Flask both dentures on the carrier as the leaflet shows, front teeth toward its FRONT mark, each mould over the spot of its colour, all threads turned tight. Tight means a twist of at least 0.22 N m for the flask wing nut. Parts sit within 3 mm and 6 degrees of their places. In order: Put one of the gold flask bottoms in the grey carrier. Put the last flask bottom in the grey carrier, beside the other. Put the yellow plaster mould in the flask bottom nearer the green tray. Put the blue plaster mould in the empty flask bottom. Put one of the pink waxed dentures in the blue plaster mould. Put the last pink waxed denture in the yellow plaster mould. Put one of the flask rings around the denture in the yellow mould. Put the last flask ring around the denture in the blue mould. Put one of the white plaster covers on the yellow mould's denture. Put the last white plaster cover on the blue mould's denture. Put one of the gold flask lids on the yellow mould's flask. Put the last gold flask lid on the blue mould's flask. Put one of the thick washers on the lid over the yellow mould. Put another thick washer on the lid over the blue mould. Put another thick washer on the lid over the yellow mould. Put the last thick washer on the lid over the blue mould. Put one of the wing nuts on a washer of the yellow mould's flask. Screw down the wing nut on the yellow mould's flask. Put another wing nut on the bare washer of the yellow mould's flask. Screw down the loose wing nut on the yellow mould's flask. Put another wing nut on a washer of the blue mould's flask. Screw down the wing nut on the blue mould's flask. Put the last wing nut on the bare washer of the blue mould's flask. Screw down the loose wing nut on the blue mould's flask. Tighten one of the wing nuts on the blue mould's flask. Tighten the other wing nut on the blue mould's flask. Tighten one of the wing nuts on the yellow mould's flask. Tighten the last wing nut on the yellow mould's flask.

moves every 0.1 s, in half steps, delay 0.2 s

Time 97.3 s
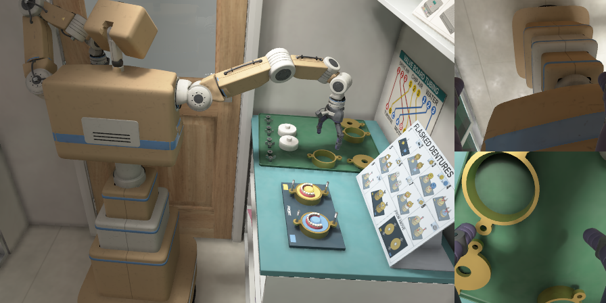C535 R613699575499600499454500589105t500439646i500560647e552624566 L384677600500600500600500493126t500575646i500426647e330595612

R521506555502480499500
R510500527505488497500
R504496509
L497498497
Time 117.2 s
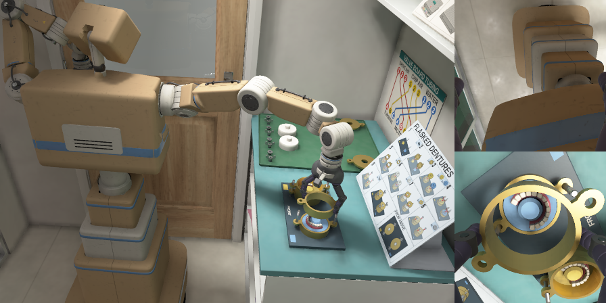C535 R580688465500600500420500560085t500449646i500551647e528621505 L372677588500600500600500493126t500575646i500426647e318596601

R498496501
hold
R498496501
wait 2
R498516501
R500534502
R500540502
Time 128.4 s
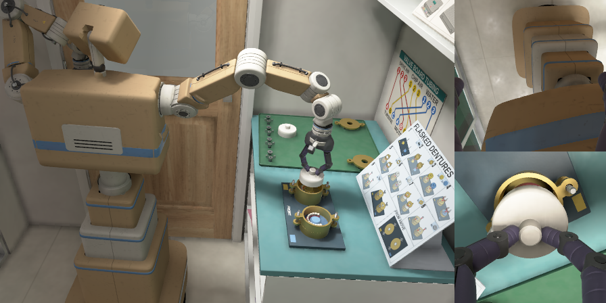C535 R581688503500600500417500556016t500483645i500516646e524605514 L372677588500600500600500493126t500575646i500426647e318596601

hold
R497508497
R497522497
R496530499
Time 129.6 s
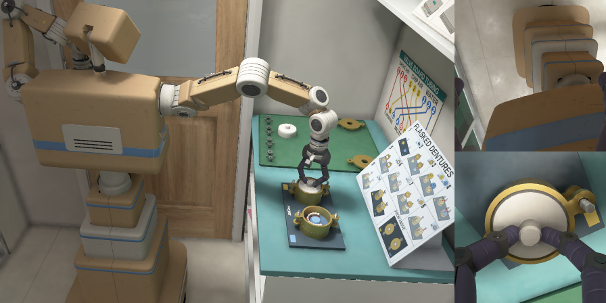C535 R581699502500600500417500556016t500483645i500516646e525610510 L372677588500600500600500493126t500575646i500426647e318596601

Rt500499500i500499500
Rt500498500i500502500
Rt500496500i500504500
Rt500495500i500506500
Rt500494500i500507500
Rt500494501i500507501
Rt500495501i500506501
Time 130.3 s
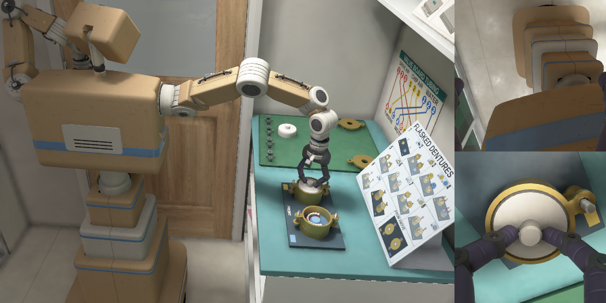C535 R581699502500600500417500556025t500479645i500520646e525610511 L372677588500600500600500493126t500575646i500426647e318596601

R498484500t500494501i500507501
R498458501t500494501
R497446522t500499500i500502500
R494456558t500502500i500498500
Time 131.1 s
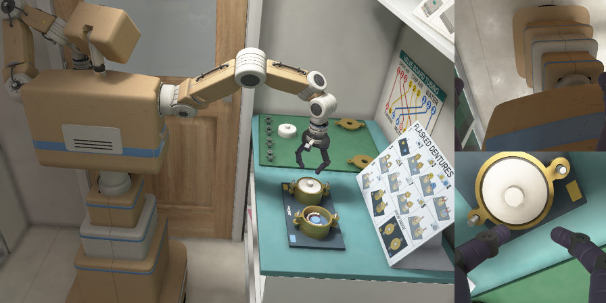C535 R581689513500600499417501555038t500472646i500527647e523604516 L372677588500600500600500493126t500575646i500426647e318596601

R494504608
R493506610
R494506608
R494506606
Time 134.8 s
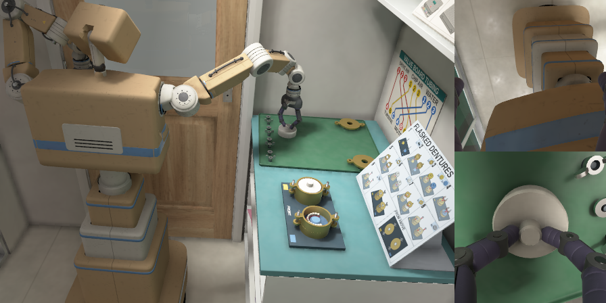C535 R577708610500600500417500555017t500483646i500517646e532621574 L372677589500600500600500493126t500575646i500426647e318595600

R498464500
R498456500
R496454499
R497456497
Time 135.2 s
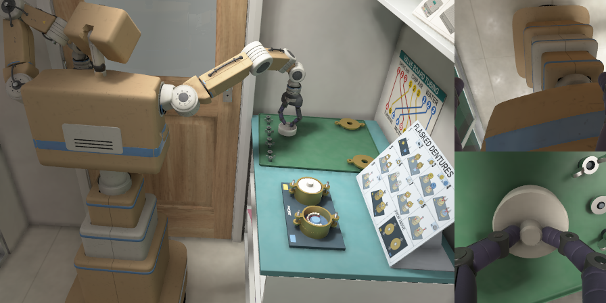C535 R577704610500600500417500556016t500484645i500517646e531619574 L372677588500600500600500493126t500575646i500426647e318595600

R497470497
hold
hold
hold
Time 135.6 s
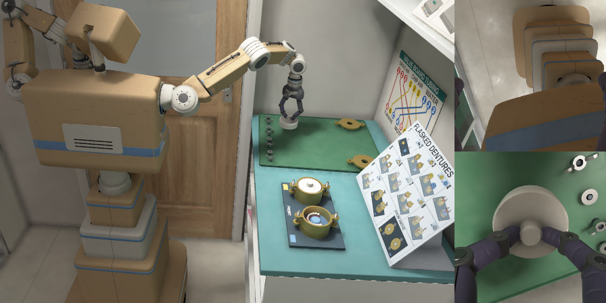C535 R577696611500600500417500555016t500484645i500517646e529616574 L372677588500600500600500493126t500575646i500426647e318595600

R499492471
R498488444
R499482415
R498480401
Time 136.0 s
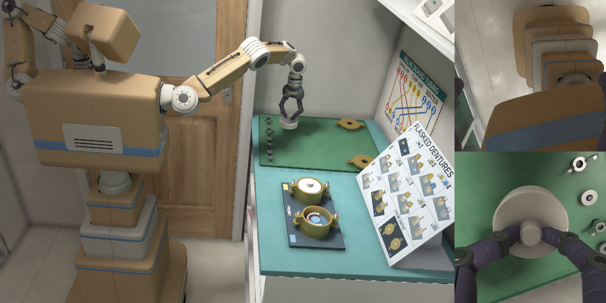C535 R577696607500600500417500556016t500484645i500517646e531613569 L372677589500600500600500493126t500575646i500426647e318595601

R498480394
R499480390
R499480390
R499478388e487478427
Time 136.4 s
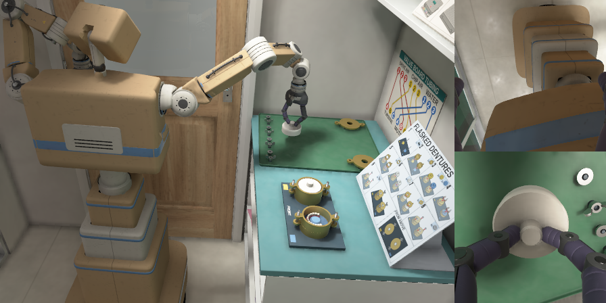C535 R578693590500600501417500555016t500484645i500517646e533609554 L372677588500600500600500493126t500575646i500426647e318596601

R497478388e482478432
R497478388e481480437
R499478390e479484445
R501478389
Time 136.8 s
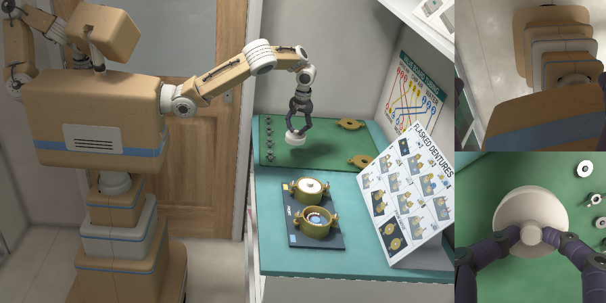C535 R578690567500600501417500555016t500484645i500517646e531605537 L372677588500600500600500493126t500575646i500426647e318596601

R501480391
R500480393
R499480390i500481492
R499482388
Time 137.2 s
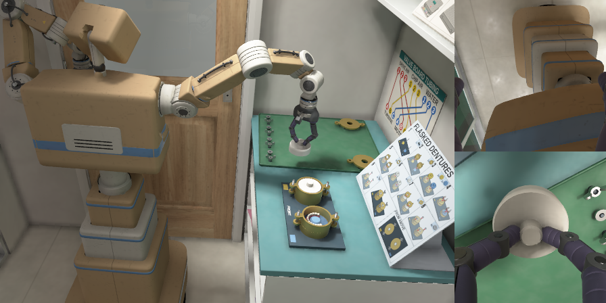C535 R578686545500600501417500556016t500484645i500517646e526602525 L372677588500600500600500493126t500575646i500426647e318596601

R499486388
R499490390
R500492393
R501494391
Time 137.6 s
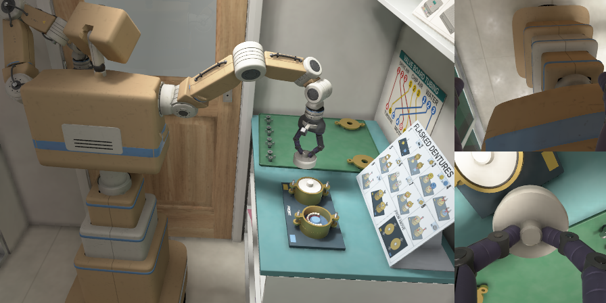C535 R579684522500600501417500555016t500484645i500517646e522601517 L372677588500600500600500493126t500575646i500426647e318596601

R501496391
R500496393
R501496391
R500498393
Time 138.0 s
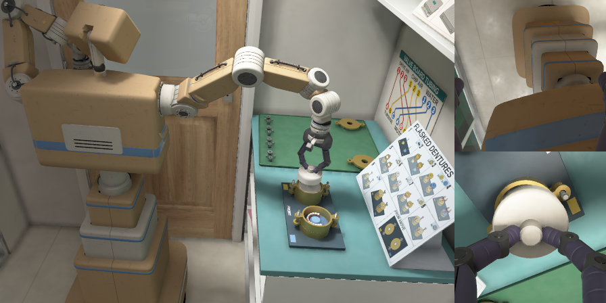C535 R579683499500600501417499555016t500484645i500517646e522604513 L372677588500600500600500493126t500575646i500426647e318596601

R500500393
R499504397
R501520424
R501532457
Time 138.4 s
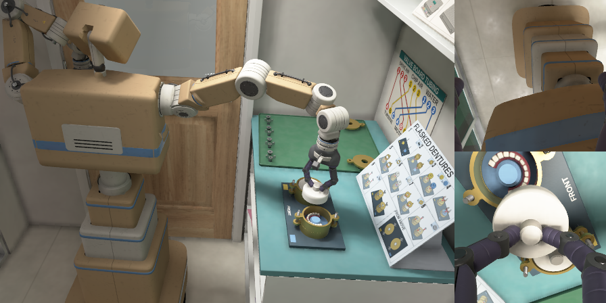C535 R580683476500600501417499556016t500484645i500517646e526613509 L372677588500600500600500493126t500575646i500426647e318596601

R499524481
R497508495
hold
hold
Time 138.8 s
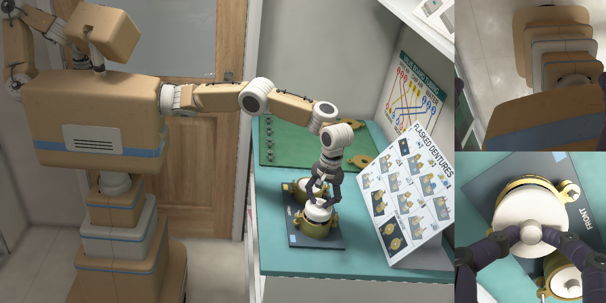C535 R580689465500600501417500555016t500484645i500517646e529622505 L372677588500600500600500493126t500575646i500426647e318596601

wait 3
R498498501
hold
R498496501
hold
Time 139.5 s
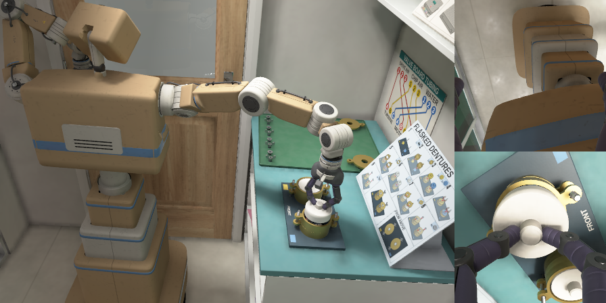C535 R580689465500600500417500556016t500484645i500517646e529622505 L372677588500600500600500493126t500575646i500426647e318596601

hold
R498508501
R498522501
R498530501
R498528500
R498528500
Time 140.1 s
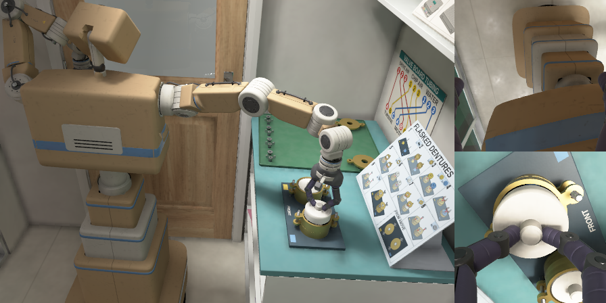C535 R580692465500600500417500556016t500484645i500517646e529623505 L372677588500600500600500493126t500575646i500426647e318596601

R498526500
R496514499500500500500
hold
hold
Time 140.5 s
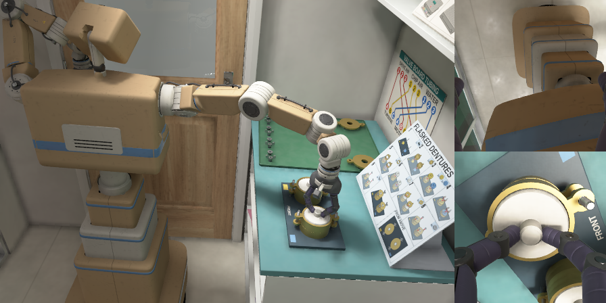C535 R581698465500600500417500555016t500484645i500517646e529625504 L372677588500600500600500493126t500575646i500426647e318596601

R498498501
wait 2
R498500500t500509497i500485495
Rt500503499i500495498
Rt500499500i500501500
Rt500497500i500503500
Rt500495500i500505500
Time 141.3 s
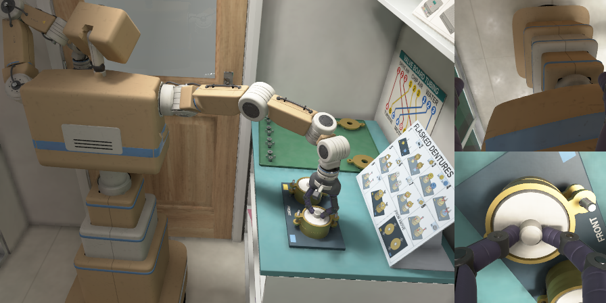C535 R580699465500600500417500556019t500483646i500518646e529626504 L372677588500600500600500493126t500575646i500426647e318596601

Rt500493500i500506500
Rt500492501i500507501
Rt500492501i500506501
R498494500t500488501i500511501
R498472500t500475500i500525500
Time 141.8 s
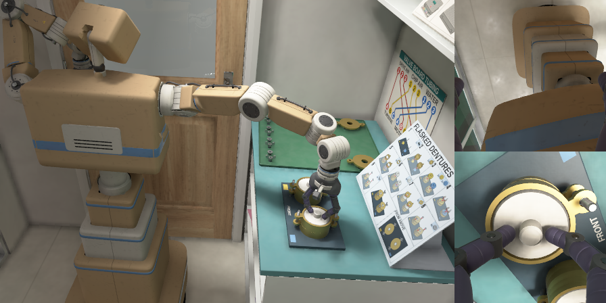C535 R580699466500600500417500555029t500477645i500523646e529626504 L372677588500600500600500493126t500575646i500426647e318596601

R498448508t500469499i500532499
R505446538t500473499i500530499
R515464574500502500500t500485500i500518500
R521482598
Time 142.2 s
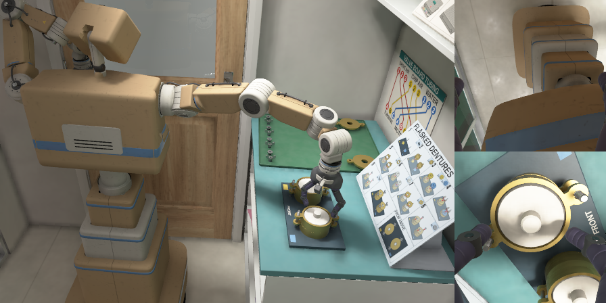C535 R581692467500600500417500556083t500449646i500548647e529623505 L372677588500600500600500493126t500575646i500426647e318596601

R525492607502502500500
R524496609502502500500
R525498607502504500500
R523496605
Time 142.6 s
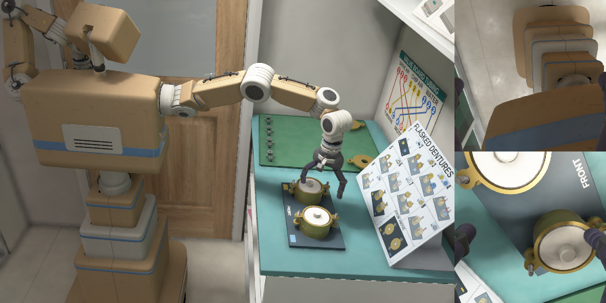C535 R586689487500600499418500557105t500439646i500561647e529615512 L372677588500600500600500493126t500575646i500426647e318596601

R525498607502502499500
R523498607502502499500
R523500605
R524504603502502500500
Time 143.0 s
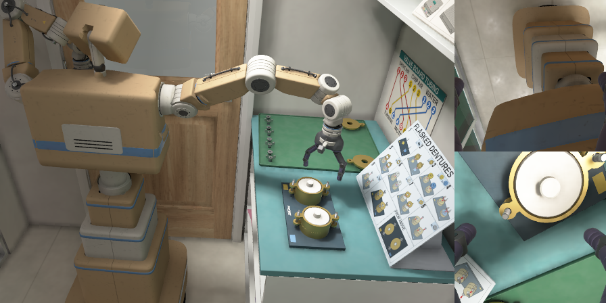C535 R591689510500600499419501558105t500439646i500561647e532612521 L372677588500600500600500493126t500575646i500426647e318596601

R526508603502504500500
R526516603
R524522601502502499500
R522526600502502499500
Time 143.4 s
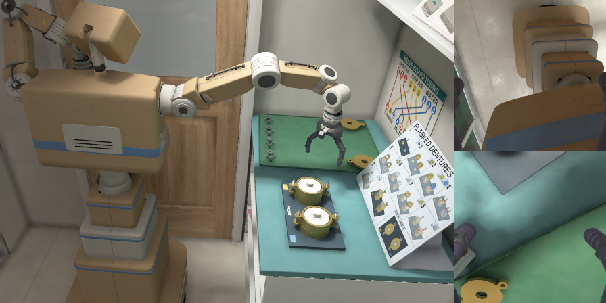C535 R597691533499600499420500560105t500439646i500561647e536614534 L372677588500600500600500493126t500575646i500426647e318596601

R523528598502502499500
R524530595502502499500
R522528592502502499500
R518522577502502499500
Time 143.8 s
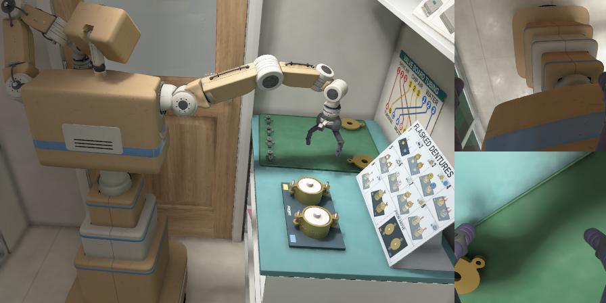C535 R602697554499600499421500561105t500439646i500561647e540622548 L372677588500600500600500493126t500575646i500426647e318595601

R513516557
R507506529
R502498509
hold
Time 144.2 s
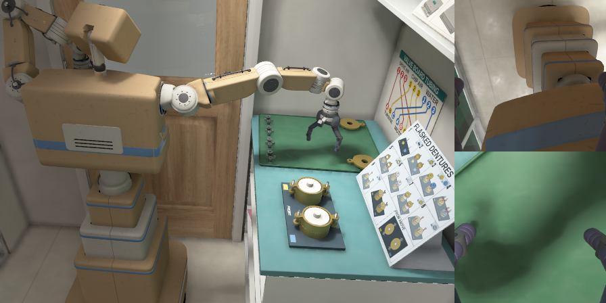C535 R605703569499600499422500562105t500439646i500561647e541631559 L372677589500600500600500493126t500575646i500426647e318595601

R496496499502500499500
R497496497
hold
hold
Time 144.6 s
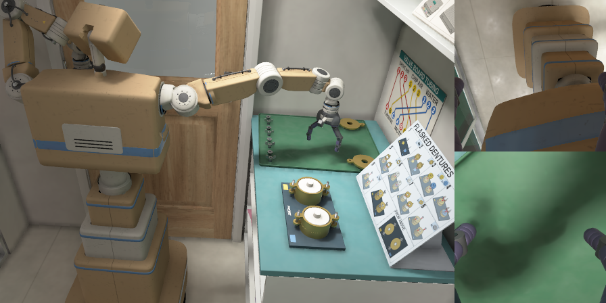C535 R606703569500600500422500562105t500439646i500561647e541632559 L372677588500600500600500493126t500575646i500426647e318595601

B498494500
B496484500
B494474500
B491464500
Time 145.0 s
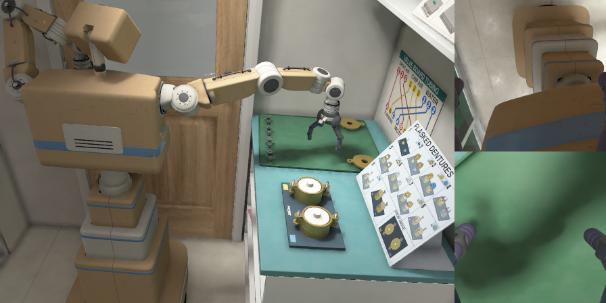C535 R608702569500600500422500562105t500439646i500561647e544632558 L374677588500600500600500493126t500575646i500426647e321595600

B489457499
B488452499
B488451500
B489453500
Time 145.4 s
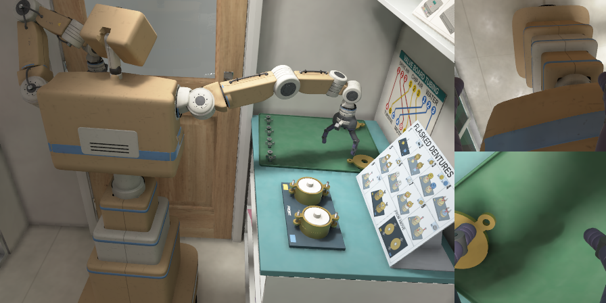C535 R623702563500600500422500563105t500439646i500561647e556632554 L390677583500600500600500493126t500575646i500426647e333595596

B489456500
B491464499
B494474499
B497485500
